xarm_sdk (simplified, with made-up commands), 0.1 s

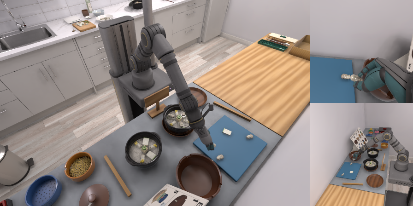R 614 -30 92, 23 36 -91, 84 -54 0, 6, tips 12 27 105, 13 55 105, 6 37 59. Base. Camera 748 -409 727, -56 40 -72, 62 79 -5
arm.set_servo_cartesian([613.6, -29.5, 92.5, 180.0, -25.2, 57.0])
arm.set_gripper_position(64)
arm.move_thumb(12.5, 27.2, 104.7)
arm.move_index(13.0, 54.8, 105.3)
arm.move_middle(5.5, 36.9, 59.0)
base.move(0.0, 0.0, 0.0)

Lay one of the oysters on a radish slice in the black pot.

arm.set_servo_cartesian([579.0, -80.8, 99.8, 179.9, -25.2, 46.5])
arm.set_gripper_position(0)
arm.move_thumb(12.7, 31.2, 103.8)
arm.move_index(13.5, 50.9, 104.4)
arm.move_middle(5.5, 36.9, 58.8)
base.move(0.1, 0.1, 0.0)
